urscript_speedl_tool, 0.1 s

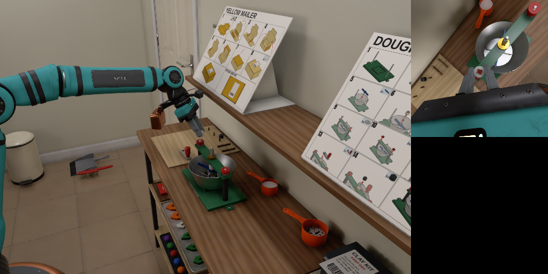R -34 538 1114, 47 88 -12, -25 1 -97, 23. Base. Camera 722, -1 45 89, 100 2 0

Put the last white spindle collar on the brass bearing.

speedl(in_tool([0.112, 0.163, 0.066, 0.07, -0.01, -0.05]), a=5)
rq_move(255)
set_base([0.000, 0.000, 0.00])
